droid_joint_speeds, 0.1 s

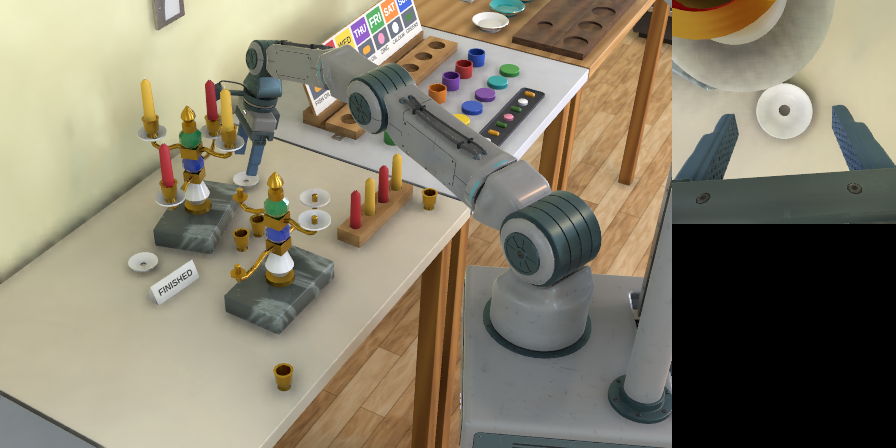R joints 45 75 -3 32 19 69 -79, 612 -494 58, 23 12 -97, 46 -89 0, 74. Torso joints 591. Base. Camera 233 1153 1153, 9 -79 -60, -99 -11 -1

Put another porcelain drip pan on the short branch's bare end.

[0.00, 0.09, 0.00, -0.05, 0.00, -0.05, -0.01, 0.33, -0.001, 0.000, 0.000, 0.00]
